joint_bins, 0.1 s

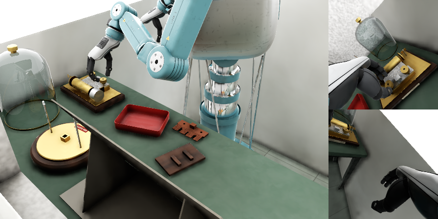R joints -2 13 -43 134 -22 -91 39, 323 -89 95, 0 0 -100, 100 0 0, 55, tips 15 12 124, 21 82 126, 4 82 125. L joints 20 24 -40 117 -11 -114 90, 414 232 82, 1 0 -100, -55 -84 0, 31, tips 15 -24 124, 24 -70 125, 7 -70 125. Torso joints 310. Base. Camera -24 1140 617, 19 -80 -57, -98 -22 -1

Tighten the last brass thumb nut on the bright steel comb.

128 127 128 127 128 128 128 147 128 128 128 128 128 128 128 128 128 122 111 142 122 107 129 119 83 128 128 128 128 128 128 128 128 128 128 128 128 128
